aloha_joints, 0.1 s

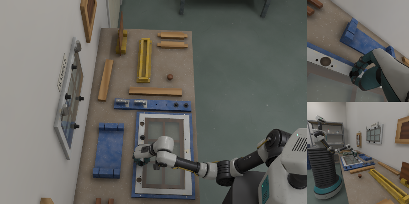R joints 26 -3 88 -6 -74 4, 581 -215 35, 1 0 -100, 100 -7 1, 9, tips 15 33 124, 24 56 126, 6 57 126, -10 43 56, -22 42 51. Torso joints 328. Base. Camera 467 537 1657, 5 -57 -82, -99 -13 3
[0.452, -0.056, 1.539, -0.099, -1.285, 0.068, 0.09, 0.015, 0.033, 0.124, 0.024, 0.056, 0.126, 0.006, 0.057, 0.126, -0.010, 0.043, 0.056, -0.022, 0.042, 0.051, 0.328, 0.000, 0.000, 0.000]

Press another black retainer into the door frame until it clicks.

[0.457, -0.059, 1.551, -0.102, -1.308, 0.066, 0.12, 0.015, 0.030, 0.124, 0.024, 0.058, 0.125, 0.006, 0.060, 0.125, -0.010, 0.043, 0.055, -0.021, 0.042, 0.051, 0.328, 0.000, 0.000, 0.000]
